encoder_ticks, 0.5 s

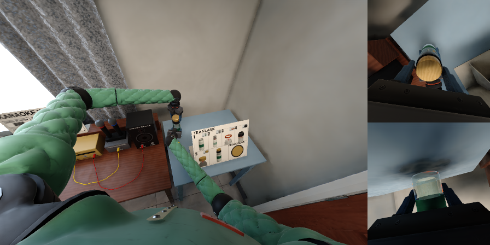R joints 17 -5 -47 75 -46 -52 66, 784 199 800, 88 1 -47, -1 100 0, 64. L joints 71 42 -95 95 74 -74 -146, 782 200 949, 0 0 -100, -38 -93 0, 69. Torso joints 901. Base. Camera 142 20 1657, 65 12 -75, 18 -98 0
2236,1986,1512,2896,1528,1455,2802,64,2860,2520,968,3127,2885,1204,388,69,901,0,0,2048

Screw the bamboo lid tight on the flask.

2234,1989,1511,2901,1531,1456,2798,92,2862,2521,969,3128,2886,1203,384,80,901,0,0,2048
